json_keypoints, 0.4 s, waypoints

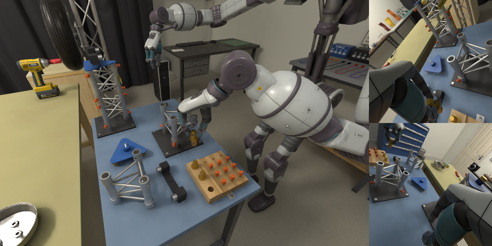R 602 -440 974, 0 0 -100, 71 71 0, 11, tips 21 36 154, 23 80 154, 9 54 93. L 607 119 909, 0 8 -100, -82 56 4, 4, tips 22 -42 153, 24 -76 154, 9 -55 79. Base. Camera 797 528 1283, -29 -75 -60, -93 36 -1
{"right": {"points": [601.3, -440.0, 1094.1, 590.5, -451.3, 974.1, 612.5, -429.3, 974.1], "thumb": [21.4, 35.5, 153.6], "index": [23.4, 79.9, 154.4], "middle": [8.8, 54.0, 92.7]}, "left": {"points": [606.5, 109.4, 1028.2, 597.1, 126.0, 909.2, 616.8, 112.5, 908.1], "thumb": [21.9, -41.5, 152.7], "index": [23.6, -76.4, 154.4], "middle": [8.7, -55.3, 78.8]}, "base": [0.0, 0.0, 0.000]}

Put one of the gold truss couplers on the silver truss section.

{"right": {"points": [601.1, -440.4, 1093.9, 590.4, -451.5, 973.9, 612.3, -429.6, 973.9], "thumb": [21.5, 35.6, 153.6], "index": [23.3, 79.9, 154.4], "middle": [8.8, 54.1, 92.8]}, "left": {"points": [631.3, -21.5, 1088.0, 620.6, -18.2, 968.1, 640.4, -20.8, 967.9], "thumb": [22.7, -51.8, 149.6], "index": [25.8, -65.3, 151.2], "middle": [8.7, -55.3, 78.6]}, "base": [-0.1, 0.0, 0.000]}
